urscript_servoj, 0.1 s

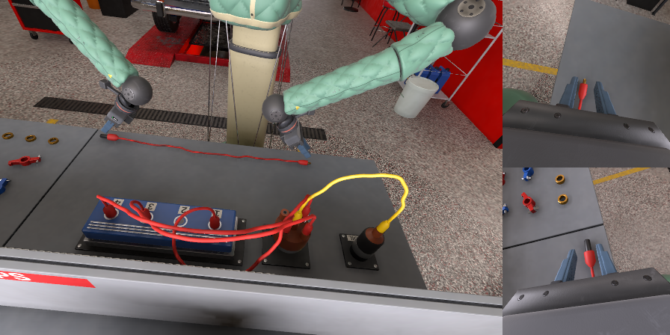R joints 83 38 -127 107 53 -93 -19, 663 -314 67, 14 -66 -74, -98 -21 0, 37. L joints 76 51 -121 117 57 -100 -1, 519 385 67, -13 65 -75, 98 20 0, 31. Torso joints 885. Base. Camera 1222 322 642, -68 -13 -72, -28 96 10
servoj([1.4423, 0.6669, -2.2112, 1.8658, 0.9181, -1.6160, -0.3322]) # right
rq_move(169) # right
servoj([1.3212, 0.8986, -2.1188, 2.0441, 1.0026, -1.7440, -0.0088]) # left
rq_move(182) # left
set_torso([0.885])
set_base([0.000, 0.000, 0.0000])

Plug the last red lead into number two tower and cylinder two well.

servoj([1.4101, 0.6523, -2.2098, 1.8317, 0.9083, -1.6026, -0.3234]) # right
servoj([1.2932, 0.8783, -2.1247, 2.0116, 0.9813, -1.7293, -0.0083]) # left
set_base([0.000, 0.000, 0.0002])
